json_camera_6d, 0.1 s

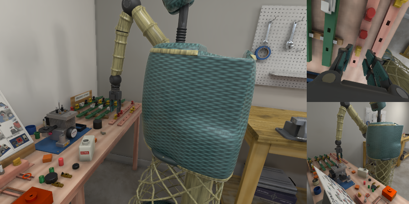R -289 58 1236, -7 95 31, 98 13 -17, 40. Base. Camera 529, 7 -95 -29
{"arm": {"position": [-0.289, 0.058, 1.236], "rotation": [0.199, -0.286, 0.937, 0.977, 0.131, -0.168], "gripper": 0.040}, "base": [0.000, 0.000, 0.000]}

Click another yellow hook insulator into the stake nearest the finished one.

{"arm": {"position": [-0.290, 0.087, 1.243], "rotation": [0.198, -0.281, 0.939, 0.977, 0.128, -0.168], "gripper": 0.040}, "base": [0.000, 0.000, 0.000]}
